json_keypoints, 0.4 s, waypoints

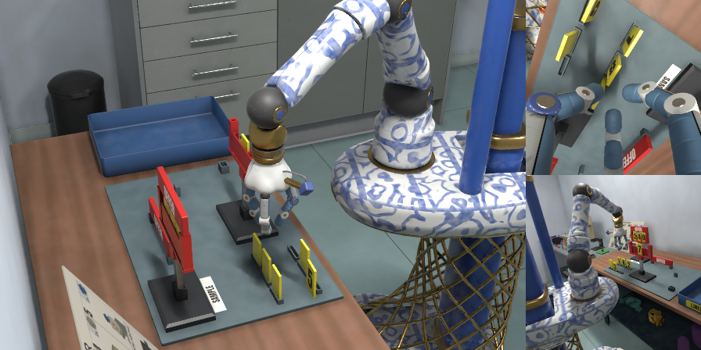R 409 328 962, -1 0 -100, 96 27 -1, 23, tips 0 -19 147, 16 10 146, -17 10 146. Base. Camera 522 1517 1833, -7 -84 -54, -100 9 0
{"arm": {"points": [410.7, 328.4, 1082.1, 388.7, 322.2, 962.4, 429.6, 333.5, 961.8], "thumb": [0.0, -19.4, 147.0], "index": [16.5, 9.5, 146.3], "middle": [-16.7, 9.7, 146.4]}, "base": [0.0, 0.0, 0.000]}

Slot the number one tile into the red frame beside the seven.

{"arm": {"points": [401.8, 371.8, 1025.0, 381.2, 366.8, 905.0, 422.2, 377.9, 905.0], "thumb": [0.0, -19.2, 146.5], "index": [16.8, 9.6, 146.4], "middle": [-16.1, 9.6, 146.7]}}
